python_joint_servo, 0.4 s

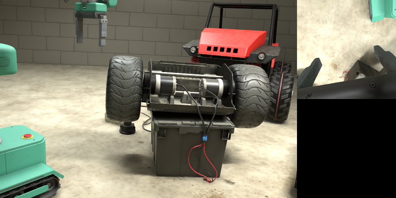R joints 58 9 9 24 -20 19 -55, 238 -460 693, 0 0 -100, 0 100 0, 110. Torso joints 34. Camera -383 -1277 765, 73 64 -25, 67 -74 5
arm.servo_j([1.014, 0.156, 0.160, 0.426, -0.346, 0.326, -0.963])
arm.gripper.move(0.110)
torso.move(0.034)

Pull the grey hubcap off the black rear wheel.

arm.servo_j([1.013, 0.152, 0.159, 0.423, -0.341, 0.334, -0.968])
torso.move(0.009)
